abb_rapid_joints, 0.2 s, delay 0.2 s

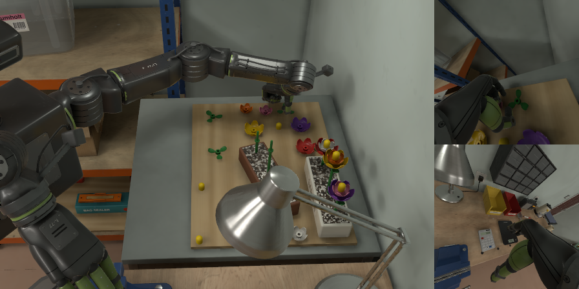R joints 138 32 -98 91 -81 88 -122, 478 -114 362, 0 0 -100, 100 0 0, 96, tips 15 -12 123, 21 106 124, 4 106 125, -13 107 122, -28 104 102. L joints 81 77 -85 51 60 -109 125, 298 730 30, -1 1 -100, 90 -43 -1, 15, tips 17 -26 106, 17 -68 108, 6 -44 74, -10 -40 66, -21 -39 60. Torso joints 377. Base. Camera 849 -293 998, -44 56 -70, 79 61 0
T_ROB_R: MoveAbsJ [137.7,31.8,-97.7,90.5,-80.9,87.9,-122.0], vmax, fine, tool0;
T_ROB_R: g_MoveTo 96.0;
T_ROB_R: Set_thumb [14.9,-12.0,123.1];
T_ROB_R: Set_index [21.1,105.6,124.2];
T_ROB_R: Set_middle [3.9,106.3,125.3];
T_ROB_R: Set_ring [-12.6,106.7,121.6];
T_ROB_R: Set_little [-28.2,104.3,102.2];
T_ROB_L: MoveAbsJ [81.4,76.7,-84.6,51.2,59.7,-109.2,124.6], vmax, fine, tool0;
T_ROB_L: g_MoveTo 14.8;
T_ROB_L: Set_thumb [16.9,-25.8,106.2];
T_ROB_L: Set_index [17.1,-67.7,107.9];
T_ROB_L: Set_middle [6.4,-43.6,74.0];
T_ROB_L: Set_ring [-9.9,-40.1,66.2];
T_ROB_L: Set_little [-21.2,-39.0,59.6];
Set_torso [377.5];
Set_base [0.0,0.0,0.0];

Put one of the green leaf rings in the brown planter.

T_ROB_L: MoveAbsJ [78.9,76.6,-84.7,51.2,61.2,-107.2,125.8], vmax, fine, tool0;
T_ROB_L: g_MoveTo 14.6;
T_ROB_L: Set_thumb [16.9,-25.3,106.3];
T_ROB_L: Set_index [16.7,-67.6,107.6];
T_ROB_L: Set_middle [6.3,-43.6,74.5];
T_ROB_L: Set_ring [-9.9,-40.2,66.6];
T_ROB_L: Set_little [-20.5,-39.0,58.9];
Set_base [0.1,0.1,0.0];
